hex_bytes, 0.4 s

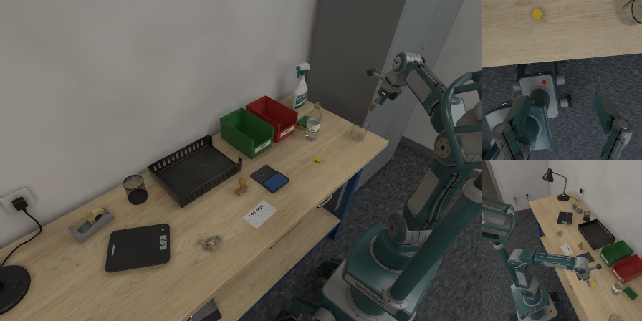R 527 648 1014, -16 97 20, 76 0 65, 62. Base. Camera 996, 0 68 74, 100 0 0

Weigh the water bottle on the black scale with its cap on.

B42819B1E779A6C9671DE800800800
